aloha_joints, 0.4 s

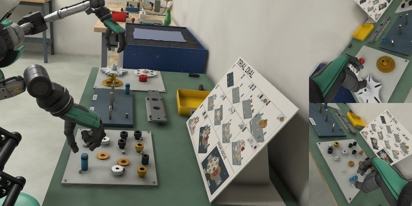R joints 97 94 -67 114 102 -66 -7, 490 -368 73, -1 2 -100, 89 45 0, 25, tips 15 27 125, 24 66 125, 7 67 125, -10 40 66, -21 39 60. L joints 128 81 -89 97 102 -75 -9, 543 384 138, 0 0 -100, -89 45 0, 35, tips 15 -21 124, 23 -72 125, 6 -72 125, -10 -40 66, -21 -39 60. Torso joints 135. Base. Camera 576 -1062 505, 11 91 -40, 99 -8 9
[2.227, 1.413, -1.553, 1.687, 1.785, -1.315, -0.162, 0.37, 0.015, -0.021, 0.124, 0.023, -0.072, 0.125, 0.006, -0.072, 0.125, -0.010, -0.040, 0.066, -0.021, -0.039, 0.060, 1.694, 1.645, -1.165, 1.983, 1.775, -1.156, -0.118, 0.26, 0.015, 0.027, 0.125, 0.024, 0.066, 0.125, 0.007, 0.067, 0.125, -0.010, 0.040, 0.066, -0.021, 0.039, 0.060, 0.135, 0.000, 0.000, 0.000]

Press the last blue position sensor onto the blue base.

[2.227, 1.413, -1.553, 1.687, 1.785, -1.315, -0.162, 0.37, 0.015, -0.021, 0.124, 0.024, -0.072, 0.125, 0.006, -0.072, 0.125, -0.010, -0.040, 0.066, -0.021, -0.039, 0.060, 1.677, 1.649, -1.178, 1.988, 1.766, -1.127, -0.121, 0.26, 0.015, 0.027, 0.125, 0.024, 0.066, 0.125, 0.006, 0.067, 0.125, -0.010, 0.041, 0.065, -0.021, 0.039, 0.060, 0.135, 0.000, 0.000, 0.000]
